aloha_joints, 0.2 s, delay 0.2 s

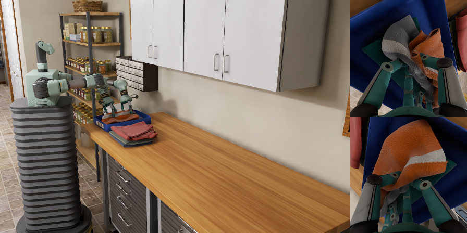R joints 95 -21 -112 71 -130 114 120, 472 107 69, 24 -41 -88, -32 82 -47, 21, tips 0 -22 145, -6 -1 143, -26 9 146. L joints 79 39 -85 83 -107 73 -47, 606 157 70, 18 -42 -89, 35 -82 46, 12, tips 0 28 147, 2 -5 145, -8 -4 143. Torso joints 480. Base. Camera 420 -2354 765, 21 94 -28, 98 -21 1
[1.379, 0.684, -1.480, 1.451, -1.868, 1.277, -0.819, 0.09, 0.000, 0.028, 0.147, 0.002, -0.005, 0.145, -0.008, -0.004, 0.143, 1.655, -0.362, -1.957, 1.232, -2.269, 1.997, 2.099, 0.15, 0.000, -0.022, 0.145, -0.006, -0.001, 0.143, -0.026, 0.009, 0.146, 0.480, 0.000, 0.000, 0.000]

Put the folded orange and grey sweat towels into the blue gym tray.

[1.374, 0.671, -1.500, 1.418, -1.877, 1.283, -0.840, 0.07, 0.000, 0.004, 0.136, -0.020, 0.012, 0.126, 0.011, 0.006, 0.130, 1.620, -0.358, -1.949, 1.217, -2.278, 1.964, 2.112, 0.04, 0.000, -0.004, 0.136, -0.023, -0.014, 0.125, 0.001, 0.000, 0.133, 0.480, 0.000, 0.000, 0.000]
